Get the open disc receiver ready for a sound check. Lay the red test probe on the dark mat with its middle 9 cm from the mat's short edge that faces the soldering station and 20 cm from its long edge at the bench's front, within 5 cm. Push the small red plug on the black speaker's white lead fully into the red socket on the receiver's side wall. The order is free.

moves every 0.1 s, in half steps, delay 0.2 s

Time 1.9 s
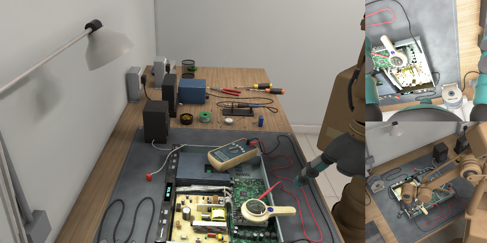C531 R576594350500600500424500435133t500420620i570540620m430540620e628474409

hold
R493500510498498499500t500504500i497498500m503498500
R482500524498496496500t500507500i494496500m506496500
R467498540496494492500t500510500i491495500m508495500
R456498552494494491500t500511499i491495499m509495499
R453496560493492490500t500511499i491495499m509495499
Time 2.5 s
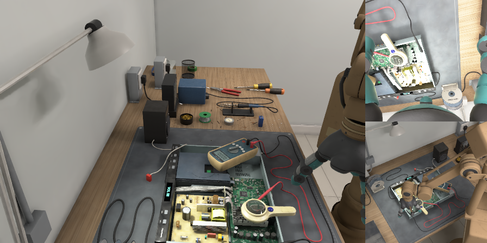C531 R574594353502600499425501434129t500425620i565537620m435537620e626474410

R452494564494492488500t500511499i491495499m509495499
R454490568494490488500t500511500i491495500m509495500
R459486572494490488500t500511500i490494500m510494500
R464482575492490487500t500511500i490494500m510494500
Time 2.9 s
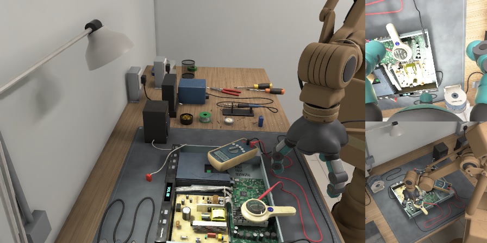C531 R564593365510599495429504430104t500438619i554531619m446531619e620474417

R469476574491490488500t500512500i490494500m510494500
R475472574491490488500t500512500i490494500m510494500
R481468576491490486500t500512500i490494500m510494500
R489464574491490486500t500512500i490494500m510494500
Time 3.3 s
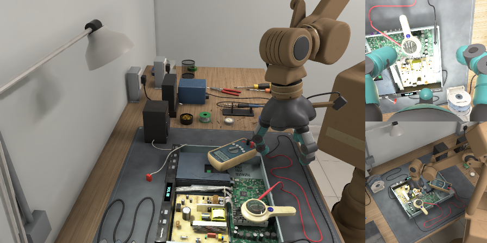C531 R557589381519598490435505424079t500452619i543525620m456525620e615473426

R493460572490488487500t500511500i489494500m511494500
R498458569491490488500t500512500i489494500m511494500
R503460562491492488500t500511500i489494500m511494500
R505464556493492490500t500505500i494497500
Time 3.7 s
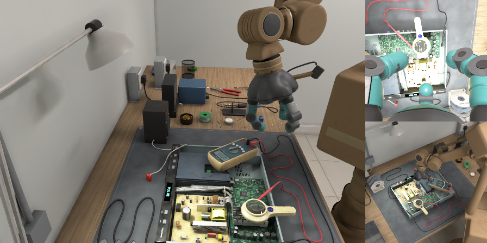C531 R555581396529594484442505419053t500465620i532519620m467519620e614469435

R506466549493492492500t500504500i495497500
R504470541495494494500i497498499m503498499
R505476534495494494500t500505498i493496497m506497497
R503484522496496495500t500501499i498499499m501499499
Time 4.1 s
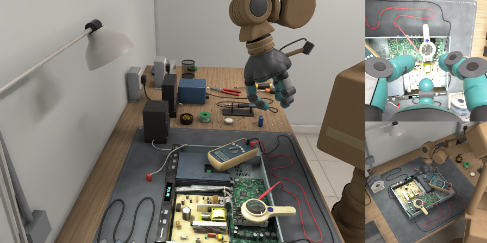C531 R556574407536591481447504415035t500473620i525514620m476514620e616465442

R502492511t500503499i496498498m504498498
Rt500499501i501500501m499500501
Rt500501500i499499500m501500500
Rt500498501i501501501m499501501
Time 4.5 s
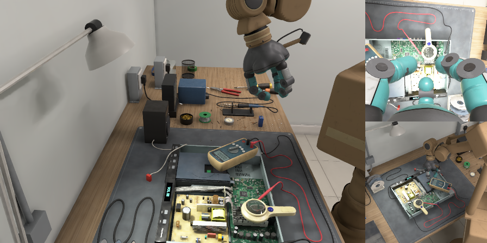C531 R556571411539590480449503414027t500476619i521512618m479512618e617464445

R500502500
R500510500e500510500
R501520498e500520500
R500528500e502530501
R500536500e502538501
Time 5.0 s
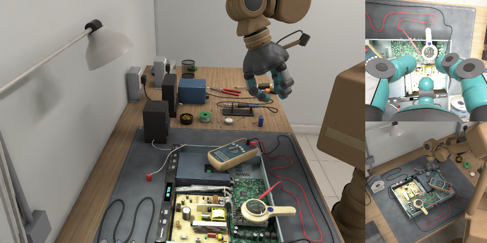C531 R556573411539590480449503414029t500475620i522512619m478513619e617464445

R502546501e500544500
R502554501e496548499
R500548500e497546500
R500544500e498544499
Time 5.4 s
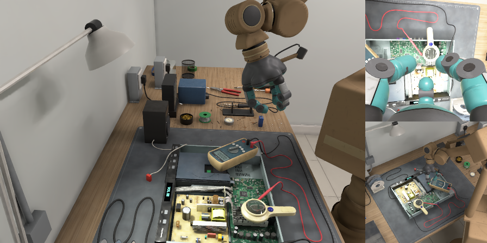C531 R556581411539590480449503414030t500475620i522513619m478513619e616472445

R500540500e502542501
R502540501e500542500
R500542500e502544501
R500544500e500544500
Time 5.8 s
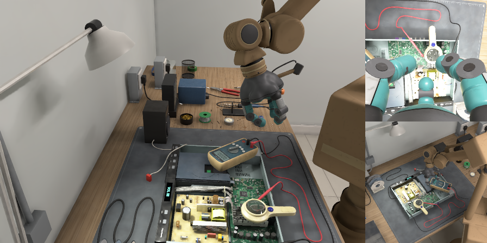C531 R556591411539590480449503414030t500475620i522513619m478513619e616481445

R501542498e500542500
R503540500e500540500
R502538501e502540501
R500542500e500542500
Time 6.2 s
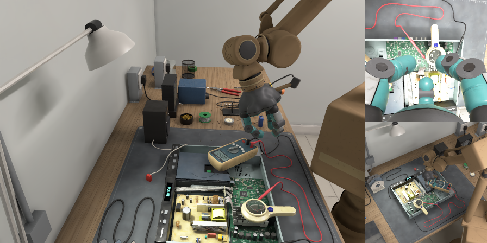C531 R556600411539590480449503414030t500475620i522513619m478513619e616490445

R500542500e498542499
R500540500e500542500
R502540501e502542501
R502542501e500544500
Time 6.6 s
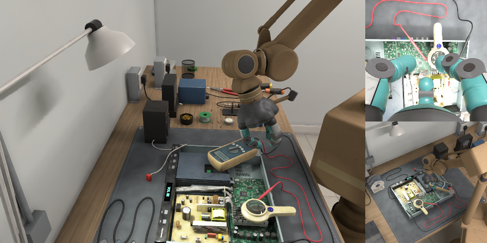C531 R556609411539590480449503414030t500475620i522513619m478513619e616499445

R500546500e500546500
R500544500e500546500
R500544500e500544500
R500542500e500542500
